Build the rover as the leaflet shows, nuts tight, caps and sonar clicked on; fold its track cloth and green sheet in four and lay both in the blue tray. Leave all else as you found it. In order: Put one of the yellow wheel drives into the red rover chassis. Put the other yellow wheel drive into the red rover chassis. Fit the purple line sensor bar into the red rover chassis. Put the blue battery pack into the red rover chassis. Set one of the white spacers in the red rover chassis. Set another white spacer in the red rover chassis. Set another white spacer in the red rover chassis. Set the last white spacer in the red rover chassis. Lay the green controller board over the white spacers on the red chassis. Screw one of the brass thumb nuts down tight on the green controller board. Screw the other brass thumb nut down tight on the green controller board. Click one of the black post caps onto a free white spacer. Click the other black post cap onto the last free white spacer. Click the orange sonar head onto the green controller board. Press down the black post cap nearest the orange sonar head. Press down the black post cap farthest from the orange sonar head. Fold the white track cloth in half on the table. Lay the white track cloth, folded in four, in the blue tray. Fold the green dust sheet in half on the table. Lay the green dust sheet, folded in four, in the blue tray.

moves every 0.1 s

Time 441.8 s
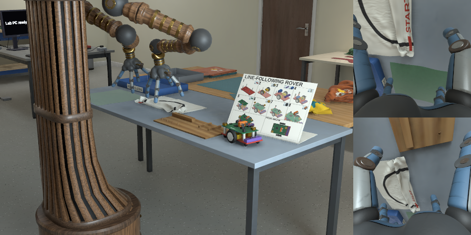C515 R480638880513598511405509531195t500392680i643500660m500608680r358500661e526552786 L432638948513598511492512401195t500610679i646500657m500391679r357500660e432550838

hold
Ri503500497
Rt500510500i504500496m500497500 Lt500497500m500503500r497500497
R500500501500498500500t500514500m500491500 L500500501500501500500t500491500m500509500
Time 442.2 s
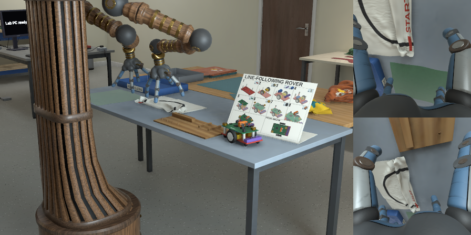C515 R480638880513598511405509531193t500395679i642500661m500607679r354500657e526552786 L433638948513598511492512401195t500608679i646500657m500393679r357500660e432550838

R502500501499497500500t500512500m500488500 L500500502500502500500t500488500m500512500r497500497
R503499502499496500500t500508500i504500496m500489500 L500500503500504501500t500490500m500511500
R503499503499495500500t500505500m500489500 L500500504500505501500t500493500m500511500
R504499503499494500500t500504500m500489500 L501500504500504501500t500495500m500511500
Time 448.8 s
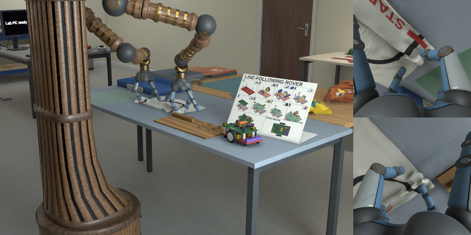C515 R505662896500600500424500435062t500459679i645500659m500540679r354500657e533536812 L446662964500600500424500435061t500541679i646500657m500460679r354500657e429576862

R498508499 L498509499e500501503
R498504500 L499504499
hold
hold
hold
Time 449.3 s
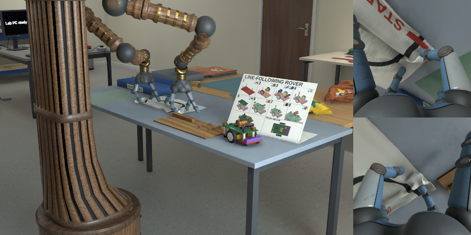C515 R504664896500600500424500435062t500459679i645500659m500540678r354500657e532538812 L446664963500600500424500435061t500541679i646500657m500460679r354500657e428576862

hold
R499500500 L498501500
R499501500 L498502500
Rm500501501
L499501500
Lm500499500
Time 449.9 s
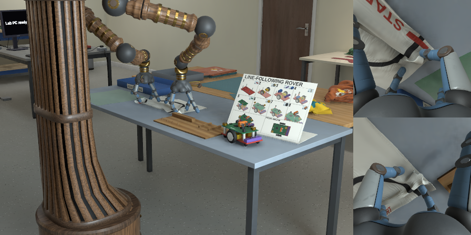C515 R504665896500600500424500435061t500459679i645500659m500540679r354500657e532538812 L446665963500600501424501435061t500540679i646500657m500460679r354500657e428576862

R499501500
Rt500497500m500505501 Lt500503500m500497500
R498501499t500490500m500512501 L498501499t500510499m500490500
R497501498t500483500m500520501 L497500499t500517499m500482500
R496501497t500477499m500527500 L496500498t500523499m500475500
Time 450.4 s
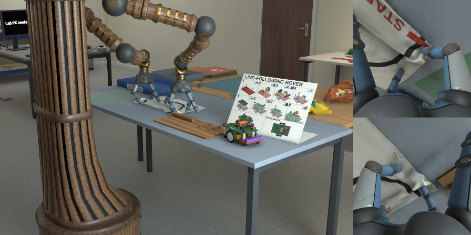C515 R504665895500600500424500435083t500447678i645500659m500549678r354500657e532538812 L445665963500600500424501435084t500553678i646500657m500449678r354500657e428576861

R496500497t500474499m500532499 L496500498t500526499m500471499
R496500497t500483499m500531498 L496500498t500525499m500472498
R496501498t500494501 L496500498t500512500m500478498
R496500498m500506500 L497500498t500499501m500494500
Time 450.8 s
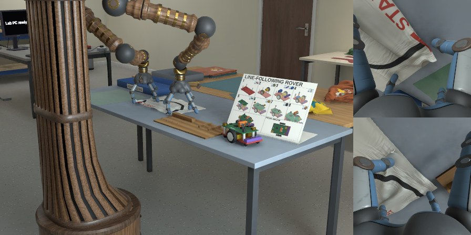C515 R503665894500600500424500435135t500427678i645500659m500581677r354500657e532539811 L444665962500600500424501435139t500578677i646500657m500419677r354500657e427577860

R496499498t500509500i499500500m500483501r502500502 L497499498t500486501i497500503m500518501r503500503
R497499498t500518498i497500503m500466498r506500505 L496499498t500496501i500499500m500505502r500500501
R497500498t500526495i494500505m500457493r508500506 L496499498t500497501i500500499m500506502
R497500498t500521496i493500505m500468493r508500506 L496500498t500495500i500500499m500508500
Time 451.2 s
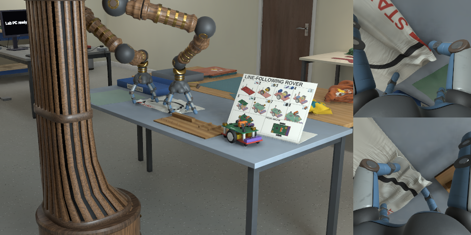C515 R502665893500600500424500435075t500450675i639500664m500544674r361500663e532539811 L443665961500600501424501435122t500570679i645500658m500428679r355500658e427577859

R496499498t500512499i492500506m500485498r508500506 L497500498t500485499i494500505m500521498r504500503
R496499498i492500506m500498503r508500505 L496500498t500481497i494500505m500528495r508500507
R496499498t500486504i511500491m500522507r492500494 L496500498i492500506m500519497r510500508
R496499498t500479504m500527506r488500491 L496500498t500491499i492500506m500509499r508500506
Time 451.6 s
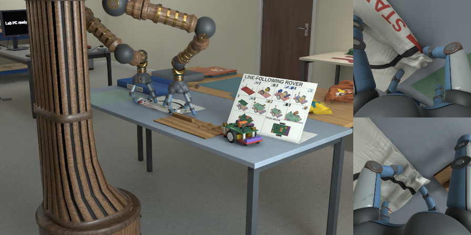C515 R500665892500600500424500435078t500449677i638500665m500547677r362500664e532539810 L442665960500600500424501435077t500550676i637500664m500454675r365500666e426577858

R497499498t500478503m500527503r488500491 L497500498t500511503i506500495m500485504r491500492
R497500498t500482501i505500496m500519501 L497500498t500519503i510500493m500478504
R497501498t500488500i504500496m500514500 L497499498i508500494m500480502r491500492
R496500498t500492500m500511500 L497500498i504500497m500485501r496500496
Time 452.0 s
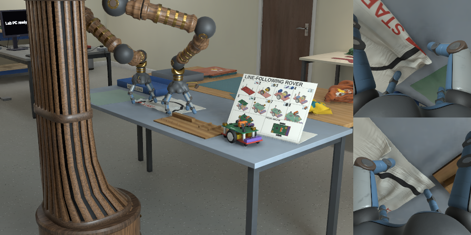C515 R500665891500600500424500435120t500428679i645500659m500568678r354500658e532539810 L441665959500600501424501435112t500567679i645500658m500435679r356500659e425577857

R496500498i502500498m500509500 L497501498m500489500
Rt500498500 L497500499
Rt500500499
Rt500501500m500500501
Rt500503500m500495500
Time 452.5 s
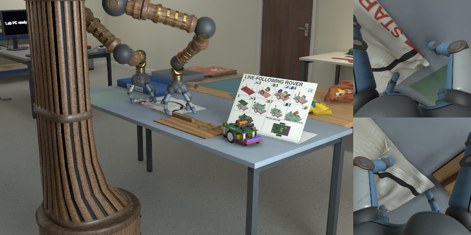C515 R499665891500600500424500435129t500426678i646500657m500575679r354500658e532539809 L440665959500600501424501435120t500568679i646500657m500428678r354500657e425577857

Rm500494500 Lm500499501
R499500500t500503500m500494500 Lm500500501
Rt500503500
Rt500503500 Lm500501501
Rt500503500
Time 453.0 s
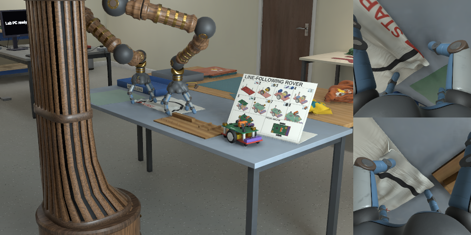C515 R499665891500600500424500435118t500431679i646500657m500569679r354500658e532539809 L440664959501600501424501435120t500568679i646500657m500429679r354500657e425577857

Lm500502500
hold
Rt500501501 Lm500502500
Lm500502500
Rm500498500 Lm500503500
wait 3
Lm499503500
Rt500502499 Lt500499500m499502500
R498497500t500507499m500494500 L499496500t500494500m500506500
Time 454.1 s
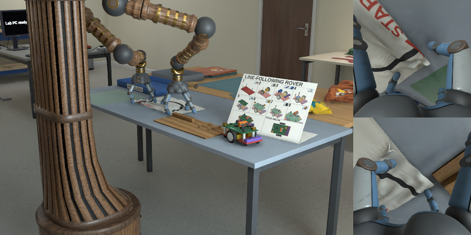C515 R499665891500600500424500435115t500433679i646500657m500568679r354500658e532539809 L440664959501600501424501435116t500568679i646500657m500432679r354500657e425577857

R498493500t500512499m500488500 L499488500t500488500m500511500
R499487500t500512500m500488500 L499478499499499500500t500488500m500512500
R499482500t500511500m500488500 L499470497500496500500t500487500m500512500e511484497
R500480500500501500500t500511500m500488500 L500467491500493501500t500487500m500512500
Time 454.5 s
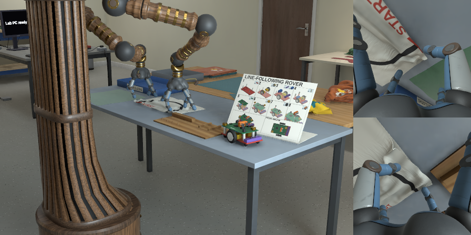C515 R499659891500600500423500436086t500448679i646500657m500554679r354500658e533536808 L440654958501600501427501432087t500552679i646500657m500445679r354500657e427573855

R501482500500503500500t500511500m500488500 L501467484500491501500t500487500m500512500
R505483502500504500500t500511500m500488500 L502471479500490500500t500487500m500512500
R508483504500504500500t500511500m500488500 L504478477499489500500t500487500m500513500
R511484505499505500500t500511500m500488500 L505485477499488501500t500494500m500513500
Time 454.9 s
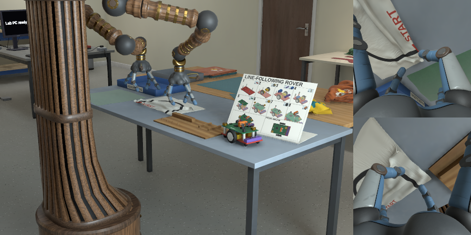C515 R502651892500600500420500440057t500462679i646500657m500539679r354500658e534531806 L442642948500600500439500421055t500535679i646500657m500460679r354500657e429564846

R514485506499505500500t500501500i499500501m500498499e502489502 L507491479500488500500t500494500m500511500
R516485508500505500500t500510496i495500504m500484494r504500504e502489501 L507495479500488500500t500494498i499500501m500506498r501500501
R517486508500505500500t500502500i499500500m500497500r500499500e501492502 L508496479499487500500t500487495i496500503m500514493r504500504
R517488509500505500500t500502501i501500499r500500499 L509496479499487500500t500498499i499500500m500504499r500500501
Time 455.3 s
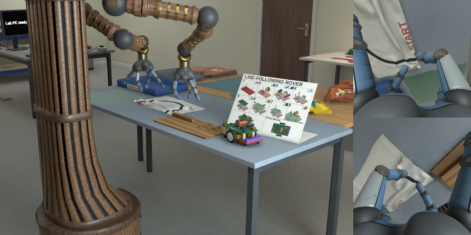C515 R510645895500600500415500447041t500469677i643500659m500530677r356500659e535527807 L446640939500600500456500410031t500525676i643500660m500474675r356500659e428555838

R517489509500505500500t500499501m500501501r499500499 L509497478500488500500t500497499i498500501m500508498r504500504
R515492509500505499500t500510495i497500503m500485493r501500501 L509497478500488500500t500506503i503500497m500495504r498500498
R513494510500505499500t500501501i501500500m500499501r496500497 L510497478500487500500
R511495511500506500500t500503500i498500502m500496499r498500498 L511497478500487500500
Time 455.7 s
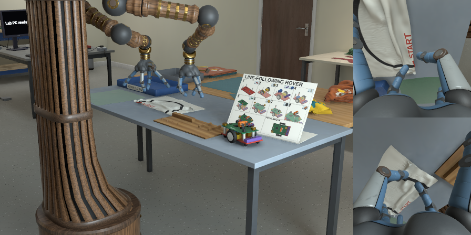C515 R517642900500600500411500454033t500472677i645500658m500525676r357500660e535525808 L451639929500600500474500403039t500530679i645500658m500471679r355500658e426548831

R511496511500507500500t500495503i502500498m500508504r497500497 L512497478500488500500e495488487
R512496511500507499500i501500499m500505502r496500497 L513498478500488500500e493493488
R512497512500507499500 L514498478500487500500m500499500e490499489
R512496512500508500500r497500497 L513499479500487500500e491498490
